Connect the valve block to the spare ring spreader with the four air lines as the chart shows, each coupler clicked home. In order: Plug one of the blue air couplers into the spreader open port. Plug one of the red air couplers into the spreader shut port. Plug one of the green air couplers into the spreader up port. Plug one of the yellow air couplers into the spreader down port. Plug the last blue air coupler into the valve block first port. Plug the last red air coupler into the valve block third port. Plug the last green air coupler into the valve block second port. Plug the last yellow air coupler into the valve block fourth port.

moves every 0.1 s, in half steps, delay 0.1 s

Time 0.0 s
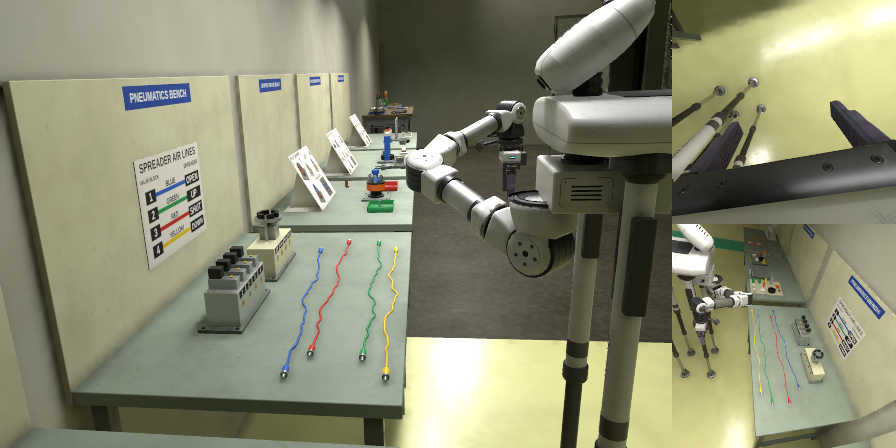C515 R621587639500600499519501598110e553556588

hold
B500499500
B501496501
B501493502
B502489503
B503485504
B504480505
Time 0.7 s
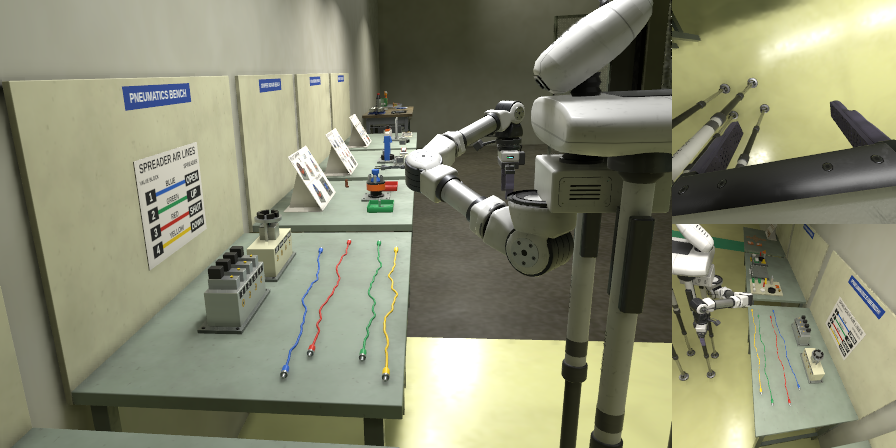C515 R620587642500600499518501598110e552556590

B504477506
B504474506
B505471507
B506468508
B506465509
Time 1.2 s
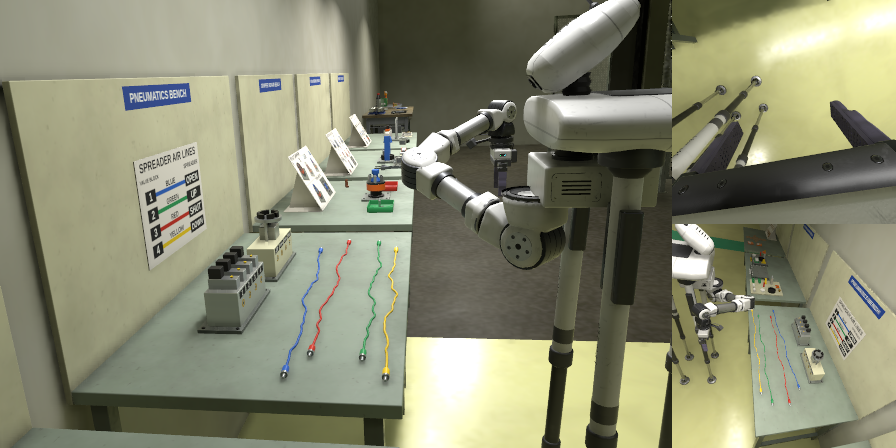C515 R617587655500600499516501599110e550556603

B506463510
B507460510
B508458511
B508457511
B508456511
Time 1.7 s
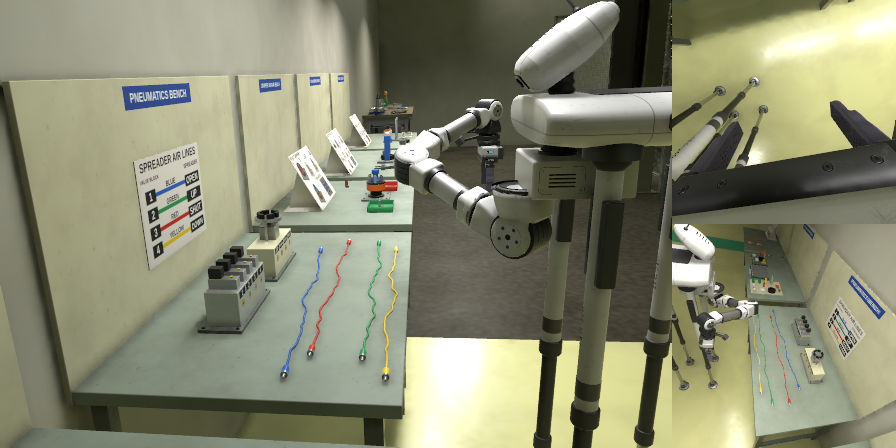C515 R612587674500600499512501599110e547556620

B508454511
B508453512
B509453512
B509453512
B509453512
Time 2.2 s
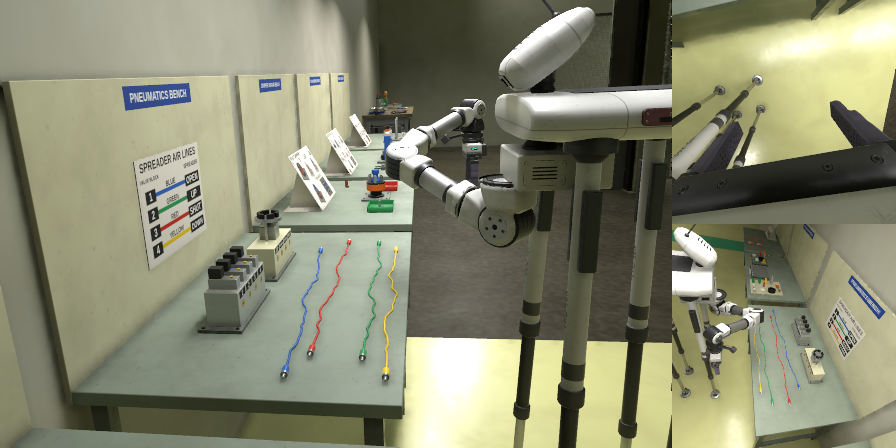C515 R605587696500600499508501600110e542556639

B508454512
B508455512
B508456511
B508457511
B507459510
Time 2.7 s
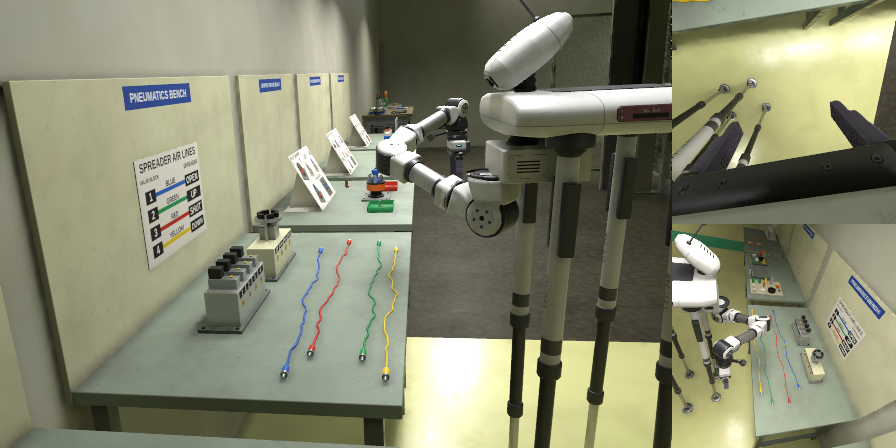C515 R597587717500600499504501600110e537556658

B507461510
B506464509
B506466509
B505469508
B505472507
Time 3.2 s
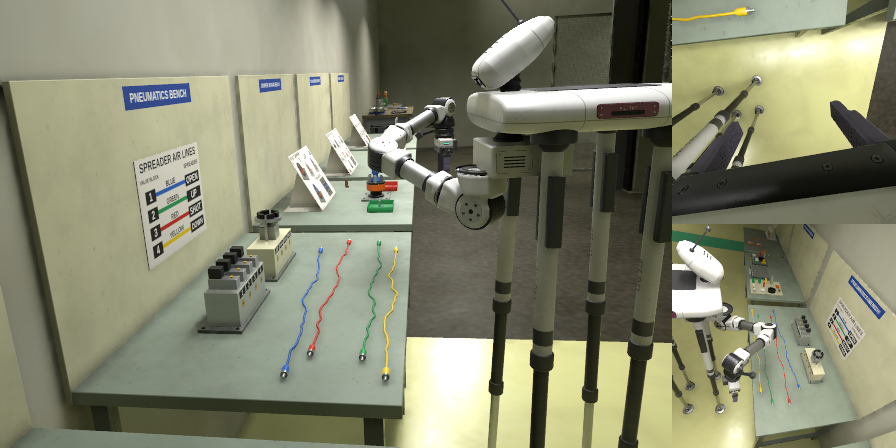C515 R590587734500600499501501600110e532556672

B504476506
B504479505
B503482505
B503486504
B502490503
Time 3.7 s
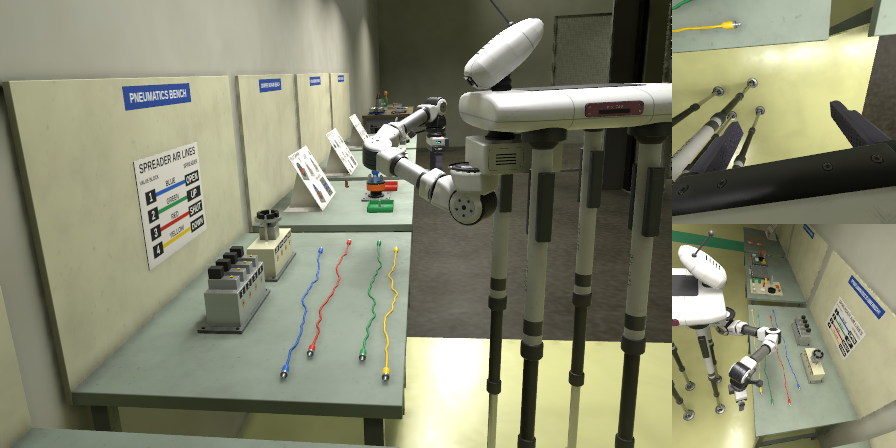C515 R586587744500600499499501600110e529556680

B501494501
hold
hold
hold
hold
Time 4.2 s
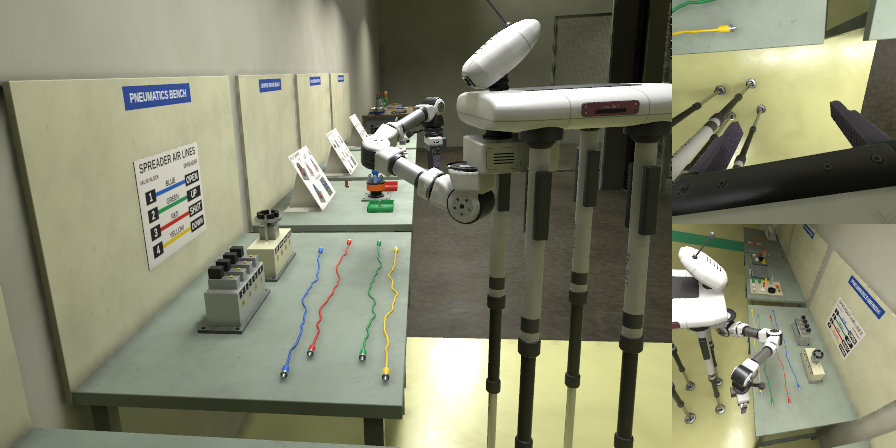C515 R585587746500600499498501600110e529556682

hold
hold
R502500499499500498500
R506502498499498494500
R512506497498498490500e492500492
R517508495497496484500e491496489
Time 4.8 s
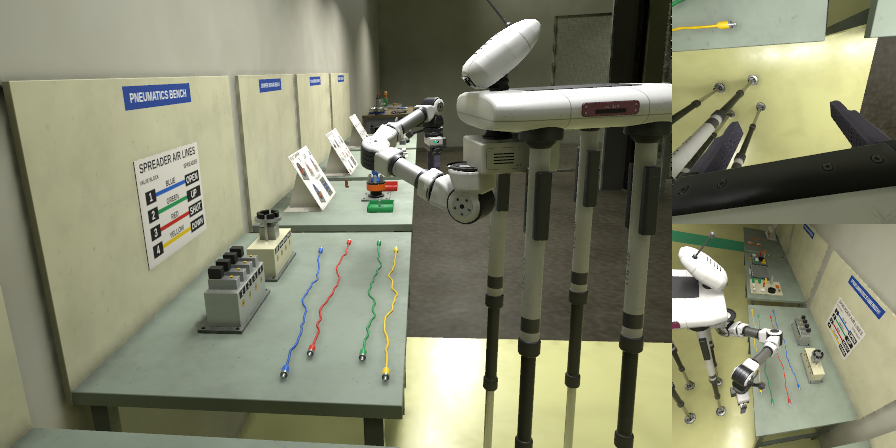C515 R586587746504600499497501600110e528556681

R523506492497494477500e487496484
R529504492494492470500e483500481
R535502490493490464500e481502480
R540498492493486457500e479500476
R543490493491482454500e474502470
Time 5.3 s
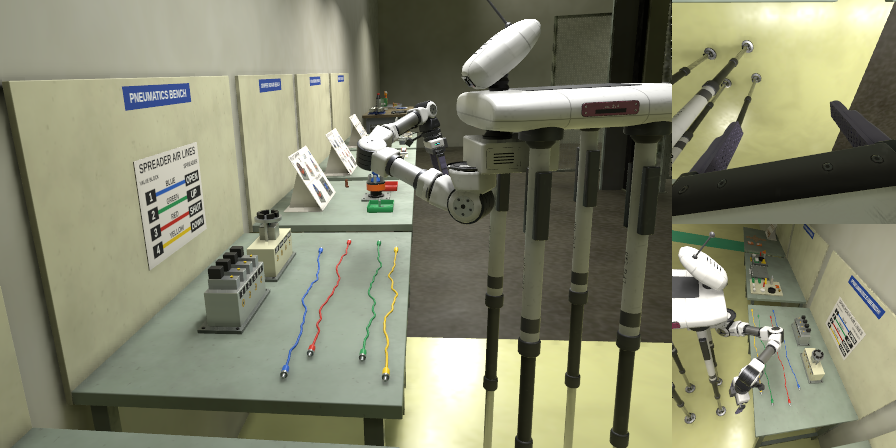C515 R594588744531595496490507599110e524556676

R543478495489478448500e473502468
R544468501488472442500e472502464
R539456510487464438500e469504459
R528442521483458435500e470502456
R514430533480452432500e471500452
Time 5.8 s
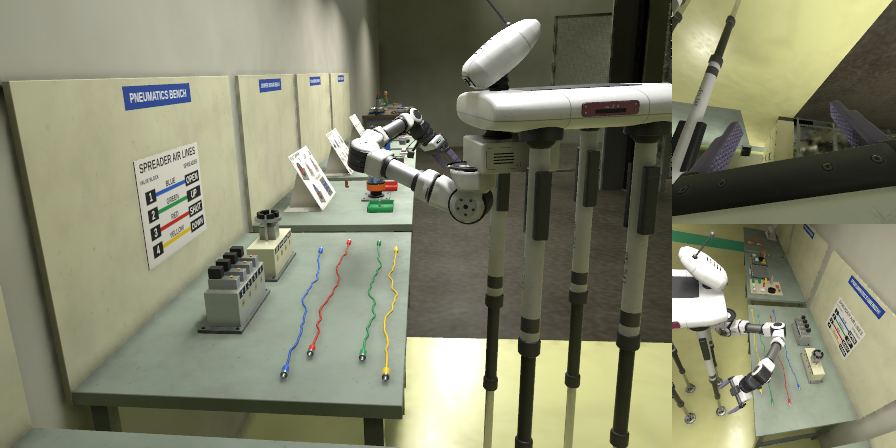C515 R604579745574567503472527592110e517556667

R494422548479446431500e469502448
R470420563477438430500e470504445
R439422576471432427500e471504443
R408428585469428426500e472504440
R373442591467424427500e473504437
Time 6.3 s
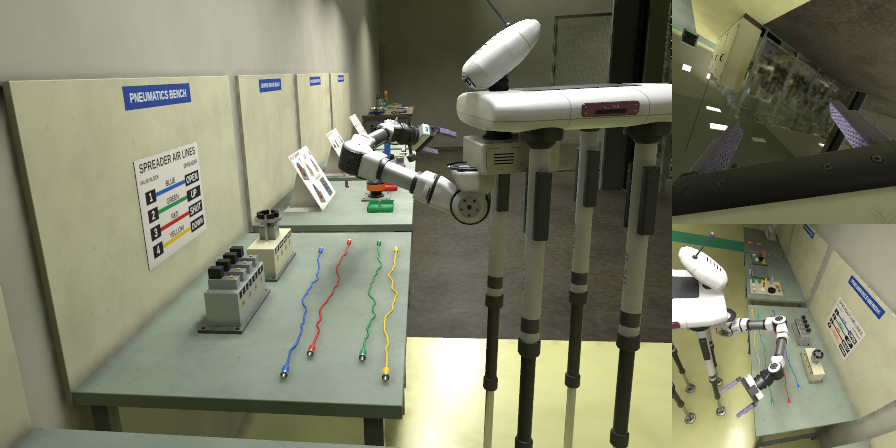C515 R593559762589518542458568560110e510556653

R342464589463420429500e477502436
R314492579458416431500e479504435
R294522562454414433500e481506434
R280552539452414433500e484504433
R277582512449416437500
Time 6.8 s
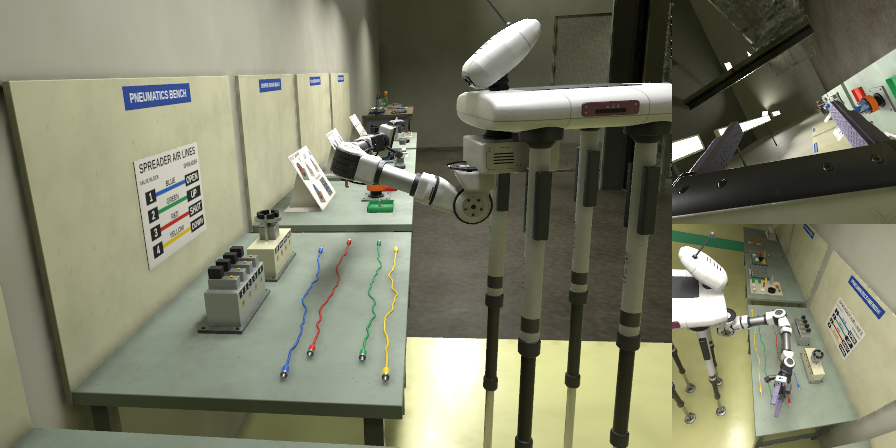C515 R546560779542501591488599505110e506556637

R282608482447418438500e490502437
R296626450446420440500e490508437
R317640422444424441500e494506440
R345642401445430443500e498504444
R375634390448434444500e499506451
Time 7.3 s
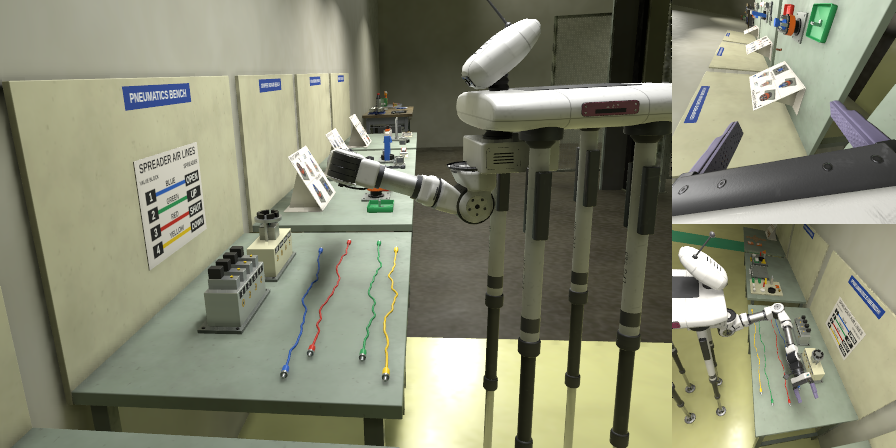C515 R497592764487539591549582472110e504557621

R405622388452440444500e498510460
R433604394457448444500e497514468
R458586402462454447500e496518476
R481568415466462451500e496520480
R495554426470468454500e496518486
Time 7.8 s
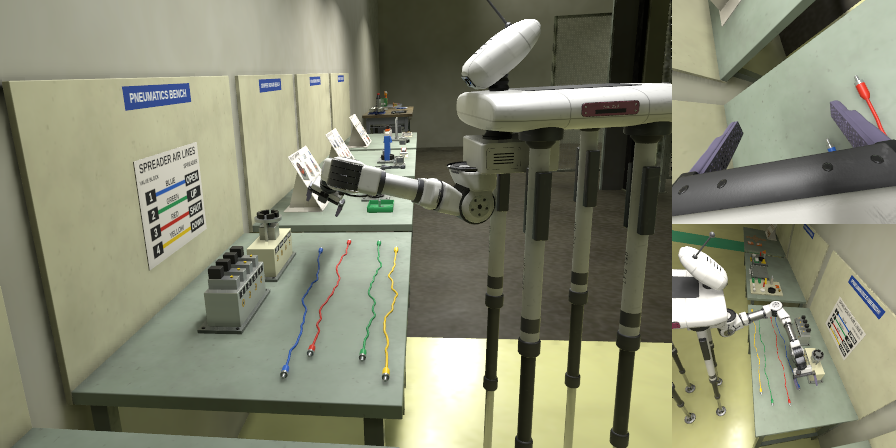C515 R482617737480576562591538482110e504561612

R505542439474476459500e496520491
R510530448478480464500e496520491
R514522457482484468500e497516493
R514516466485490476500
R511512476490494482500
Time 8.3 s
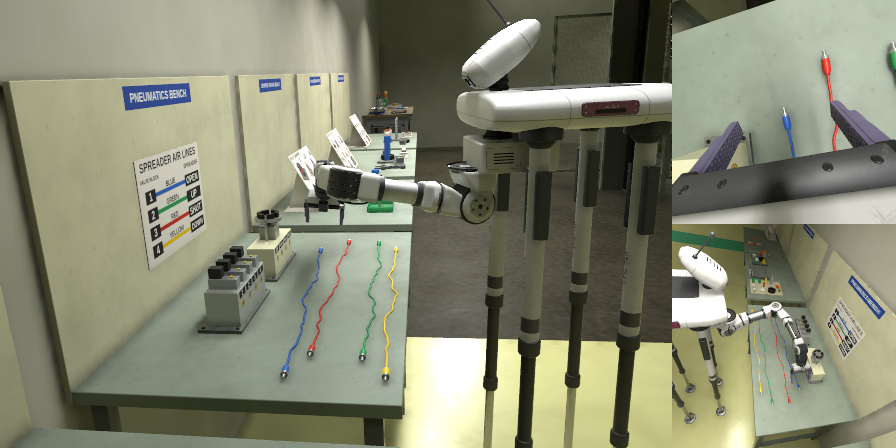C515 R485624724498589545600506494110e503566609

R508506483493496488500
hold
R501500497
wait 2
R498506501500500500460
R497512503500500500460
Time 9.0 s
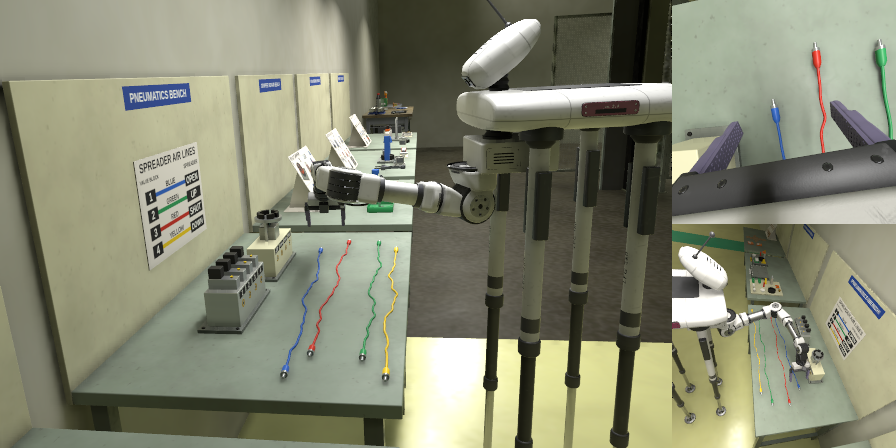C515 R486625722502591542600500496110e503567609

R493522505500500500460
R491530504500500500460
R488538503500502500460
R485542506500502500460
R485546506e495524513
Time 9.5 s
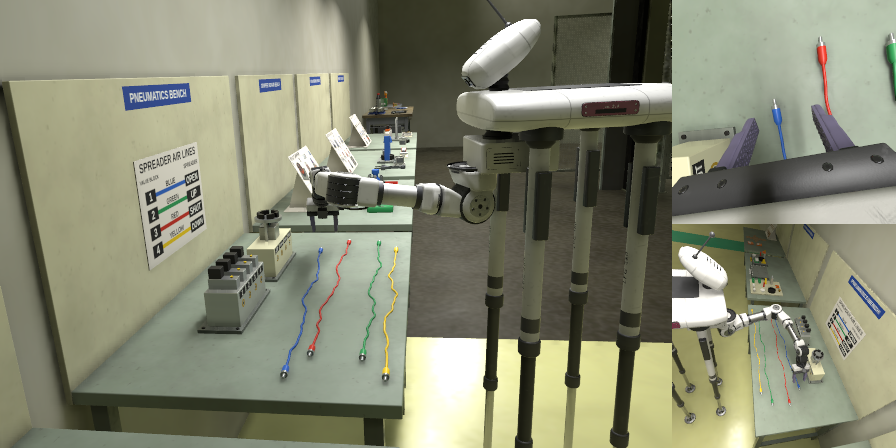C515 R484631723502591542600500495060e502570610

R485546506e496522510
R484544504502502499500e496524510
R487544505
R489540505
R493536503
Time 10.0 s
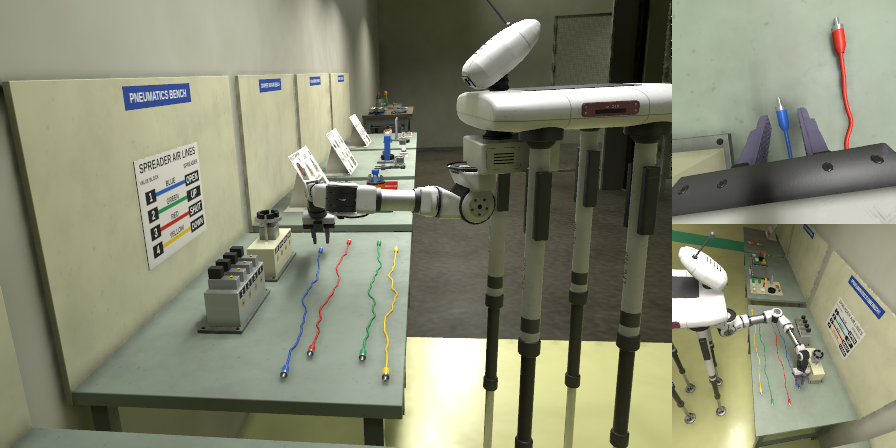C515 R480644725503590543600499493035e500579613

R496532500
R498526501
R500516500
R500510500
hold
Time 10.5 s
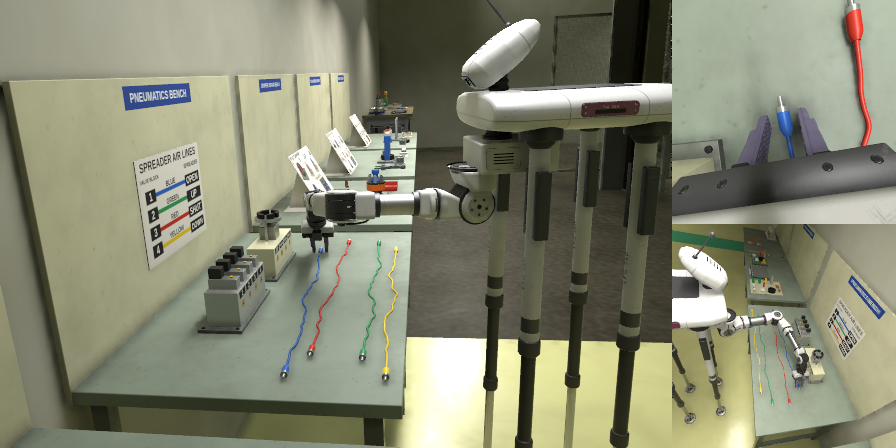C515 R479651725503590543600499494035e500582614

hold
R500502500498500501466
hold
hold
hold
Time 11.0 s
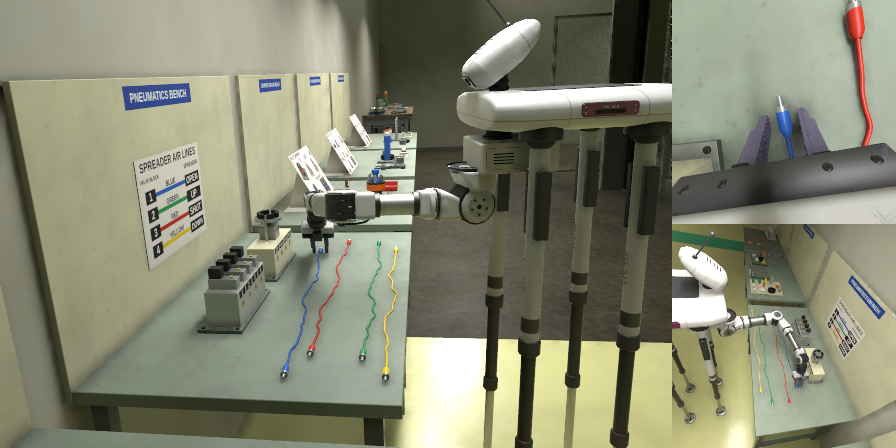C515 R480651725503591542600499493022e500582614

hold
hold
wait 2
R500494500
R499482498500496500500
R500464496502488499500e503468488
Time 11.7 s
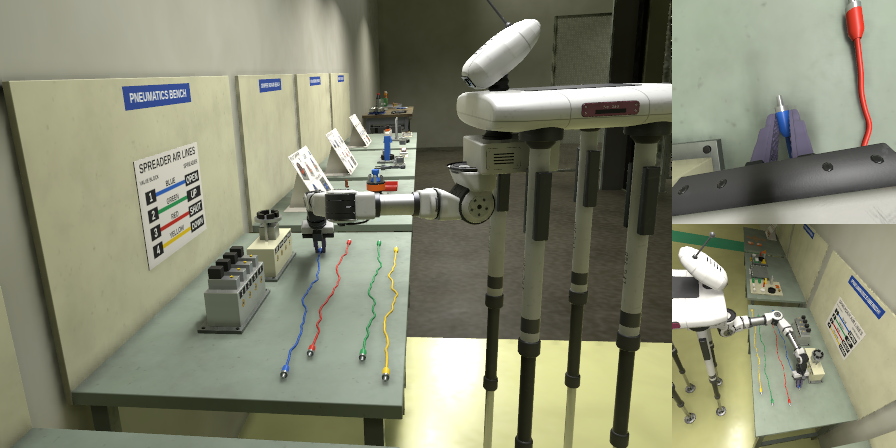C515 R479650725503591542600500495015e500581614

R501450491502476499500
R501442487500464500500
R500442480500454500500
R501448471500448500500e516430480
R501454462500444500500e520426476
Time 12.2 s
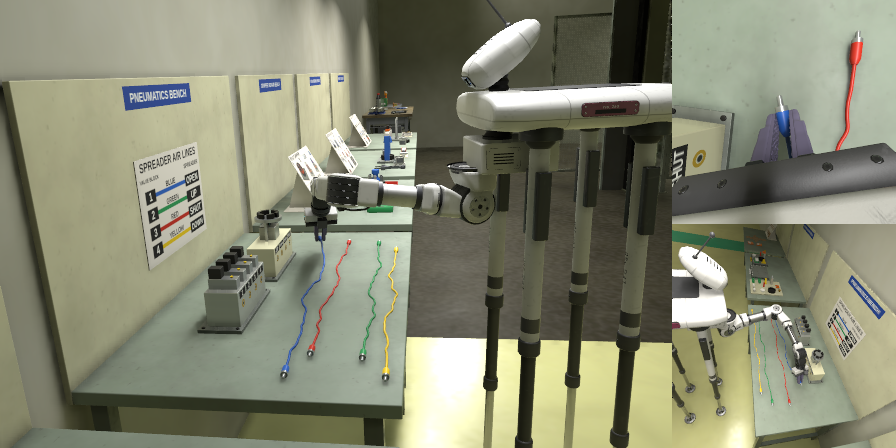C515 R479637721490590542597500523015e502570610

R501462456500444500500e519444472
R500472448499444498500e513476464
R497484442501444497500e512484467
R494494440500444500500e508496468
R488502440500444500500e504508474
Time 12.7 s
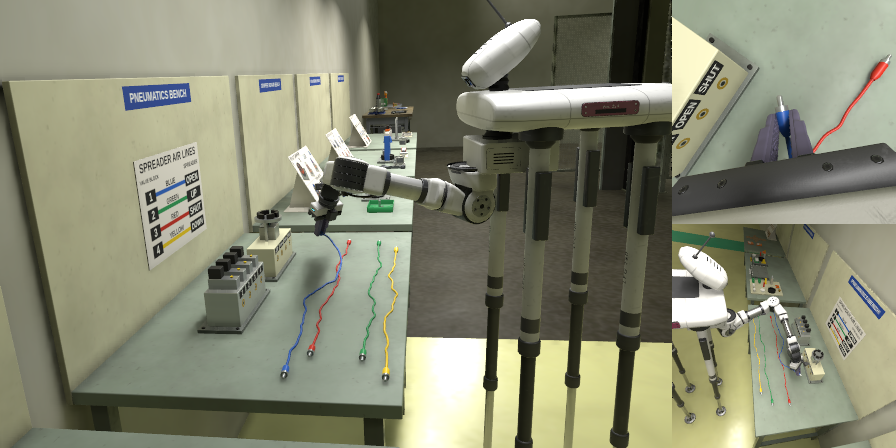C515 R479630707470590531571500571015e507558601

R480510443500442500500e502508480
R472518449500442500500e501500493
R466522456500444500500e500498504
R459524465500450500500e496504515
R458524477500456500500e493508518
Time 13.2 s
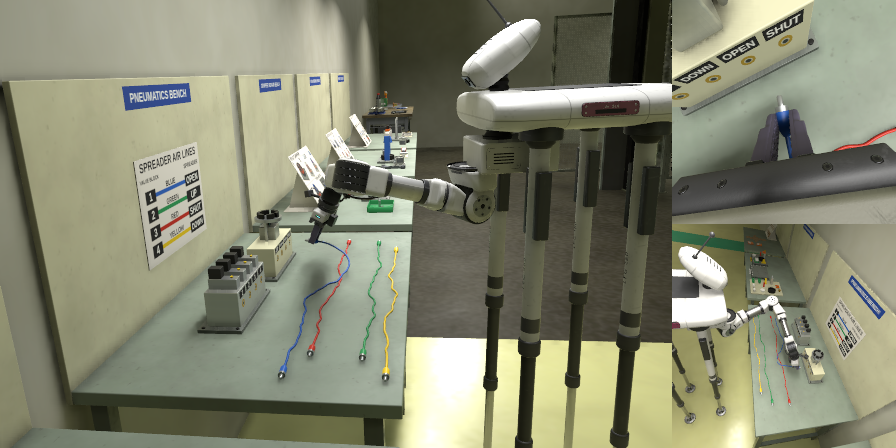C515 R472634694459590513529499596015e507560599

R462520488500468500500e492510521
R467516494500480500500e494510516
R477510497
R487506499500498500500
hold
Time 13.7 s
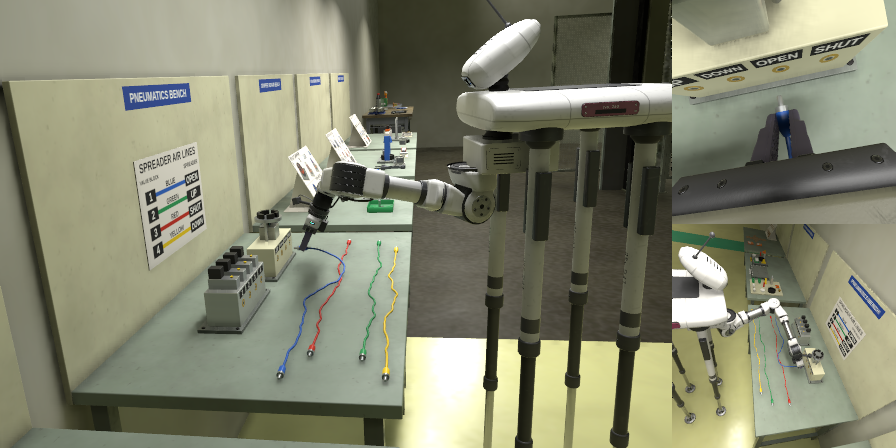C515 R465638692458590506513499599015e505562603

hold
hold
R498500501
R496500502
R495500504
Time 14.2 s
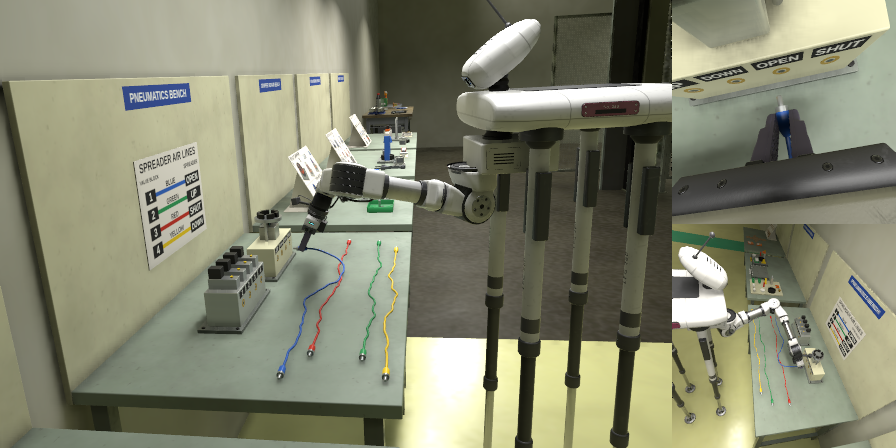C515 R464638692458590506513499599015e505562603

R493498505
R492498506
R492500506
R490500507
R489500505
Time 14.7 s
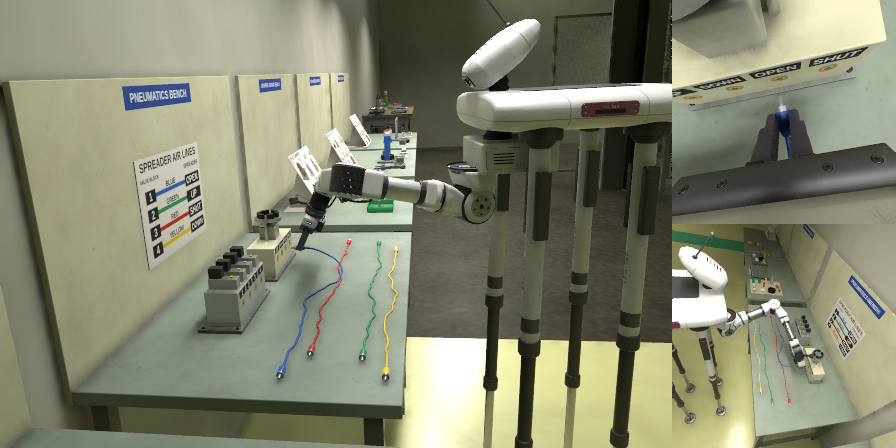C515 R462638694458591506513500599015e505563604

R492498506
R492498506
R490498507
R489500505
R490500502
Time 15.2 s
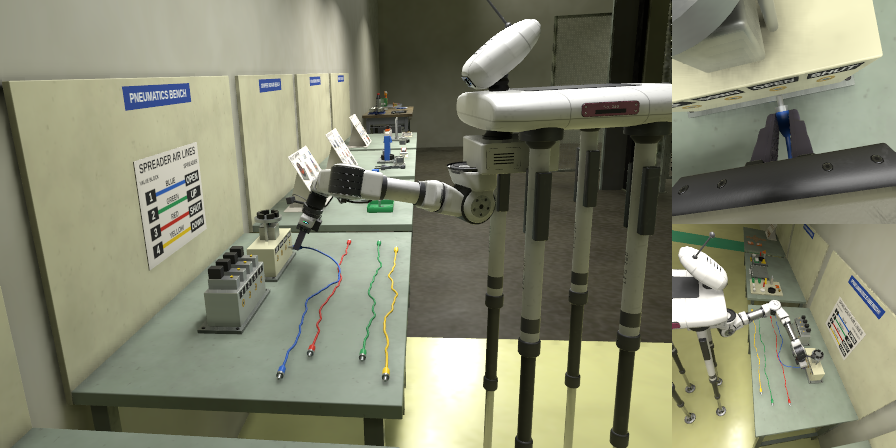C515 R460637695458591506513499599015e504564606

R490500502
R488500503
R488500503
R489500500
R488500503e500496504
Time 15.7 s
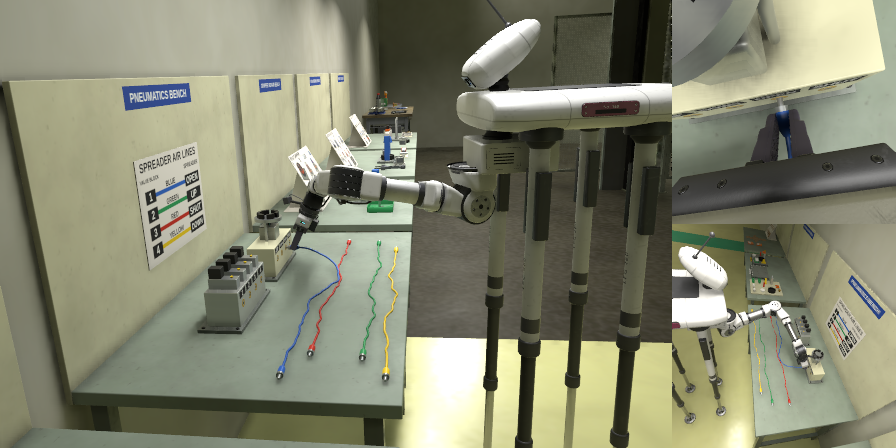C515 R457638695458591506513500599015e504565607

R486500502
R484500503
R484500503
R480500504
R479500502
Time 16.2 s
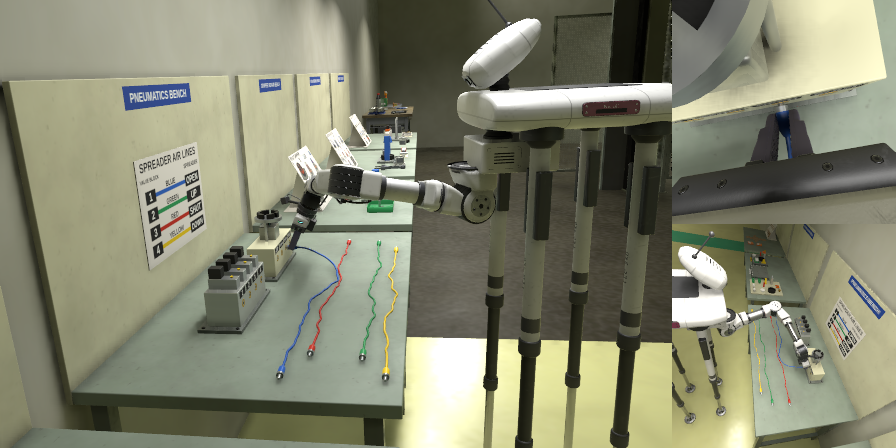C515 R455638696459591505513500599015e503565608

R480500504
R484500503
hold
R486500502
R490500502
R496500500
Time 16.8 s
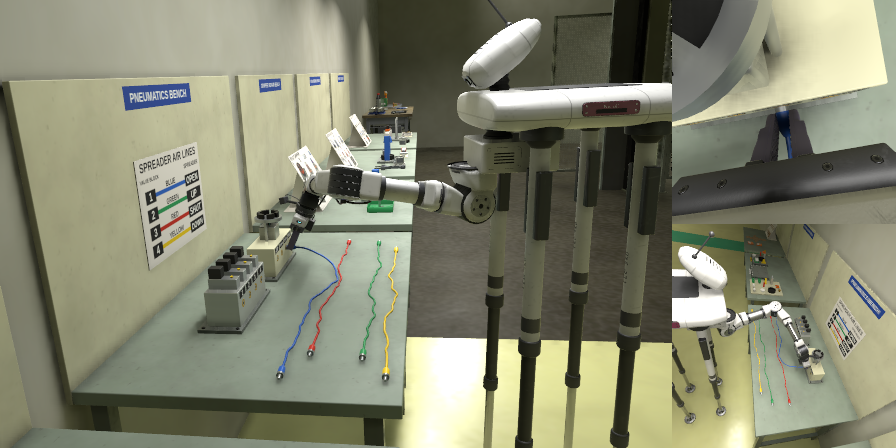C515 R455638696459591505513500599015e503565608

R500500500
R504500500
R508500499
hold
hold
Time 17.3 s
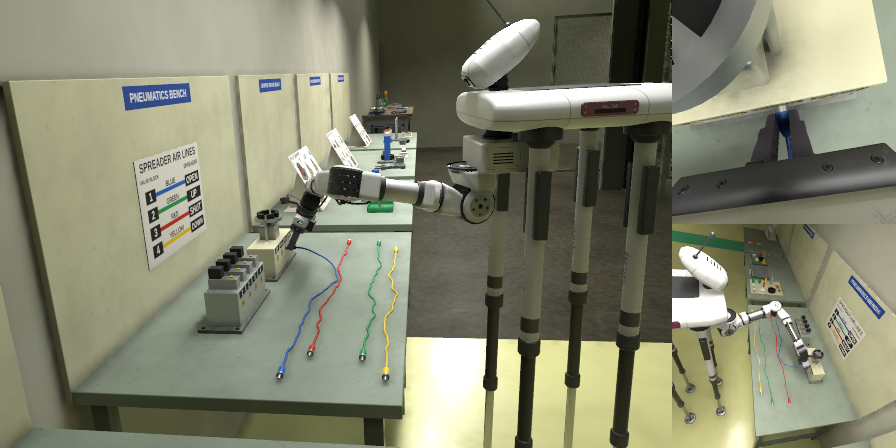C515 R455638696457590506513499599015e503565607

hold
R502498499500500500500
hold
hold
R502498499
R500500500
hold
hold
hold
R500500500500500500519
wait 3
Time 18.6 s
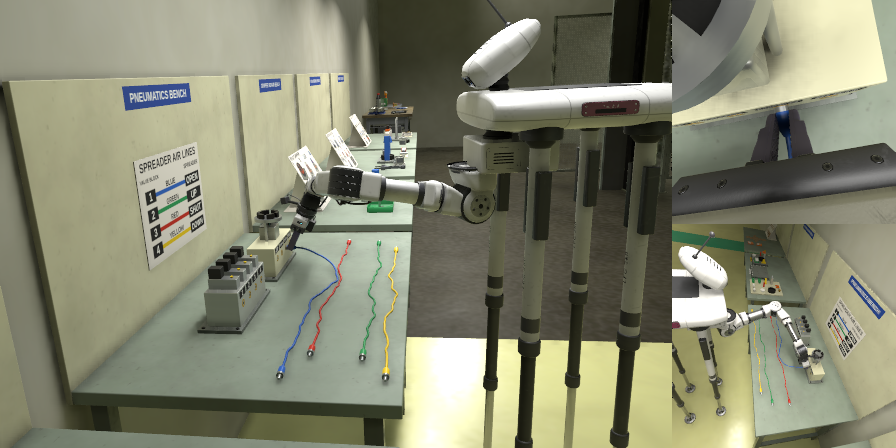C515 R455638696457590506513499599022e503565607

hold
hold
R502498499
R511494500
R522486500499502498500
R536474504499510498500
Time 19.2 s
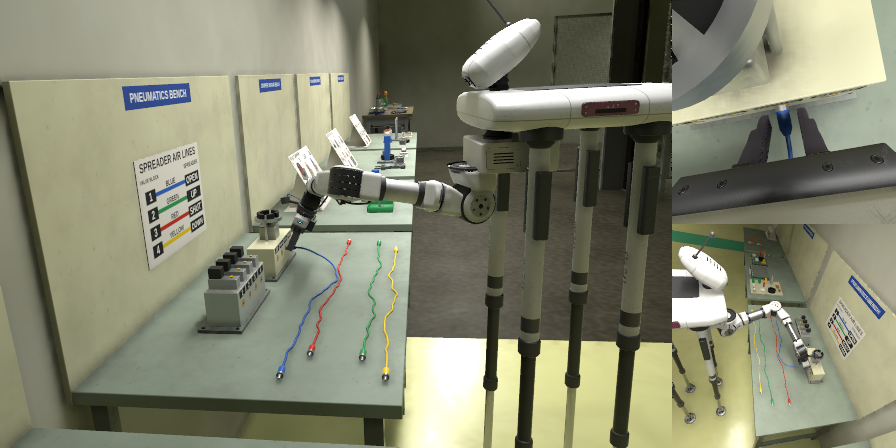C515 R455637696457590506513499599034e504565607

R546462511500518500500
R557456521500530500500e511472485
R565456531499542498500e511472489
R570462542497550499500
R568470552500554500500
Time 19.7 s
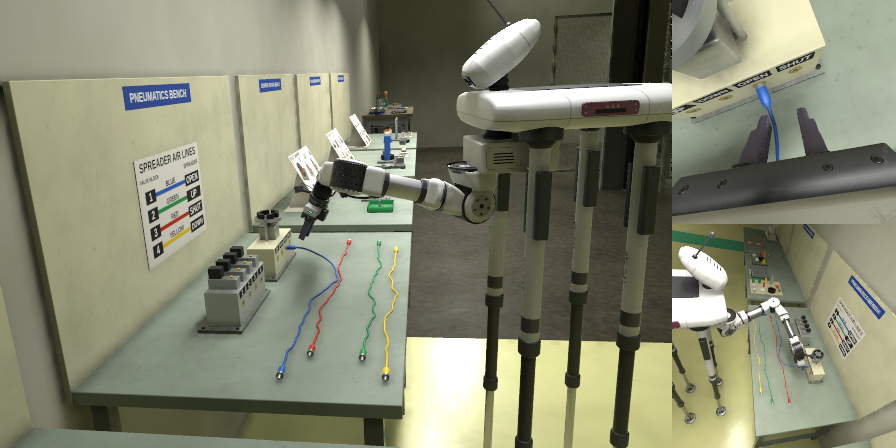C515 R470627701461591516538499593034e506558603

R565482561500556500500
R565490566500556500500e493508525
R563496571500556500500e491512534
R561500572500556500500e489520540
R557510572500556500500e487528547
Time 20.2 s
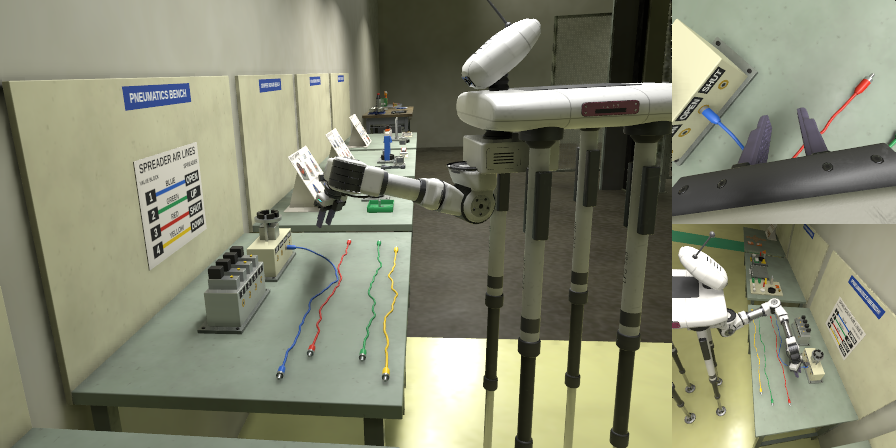C515 R486623718473591533577500563034e504561610

R555516572500556500500e488530549
R550524572500554500500e488536553
R548532571500554500500e489542557
R543540564500554500500e491548556
R537546556500552500500e494550553
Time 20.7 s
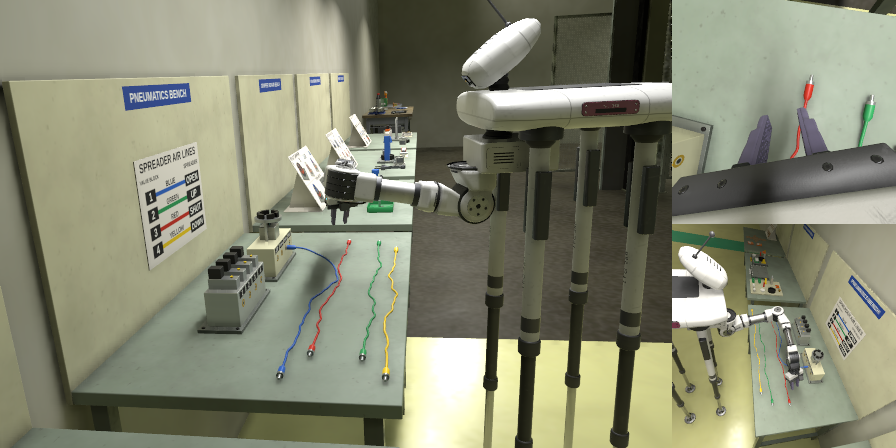C515 R498628735490591541597500524034e501569621

R530548544500544500500e496546543
R520546533500532500500e499538533
R512534517500520500500
R506520508
R501508502
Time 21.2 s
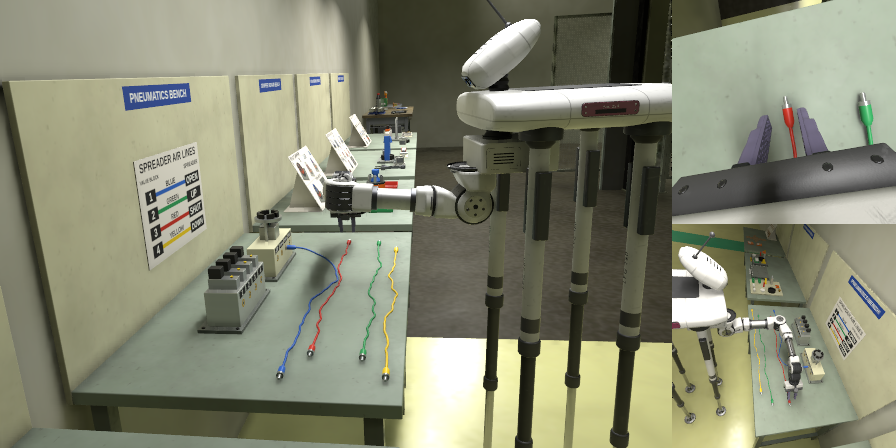C515 R505640745505591541599500488034e500580631

hold
hold
R500500500
R500502500500502500500
R500506500
R500512500
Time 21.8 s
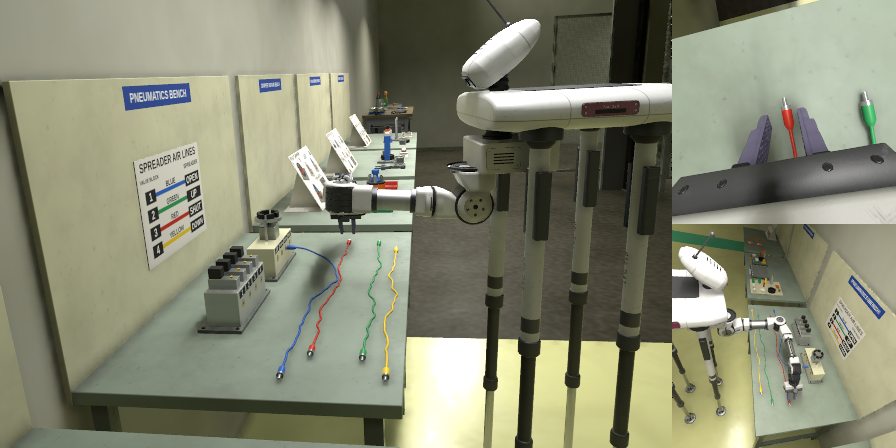C515 R505641746505591542599500488034e500580631

R503520501
R503528501
R503532501503502501500
R501532502
R501526502
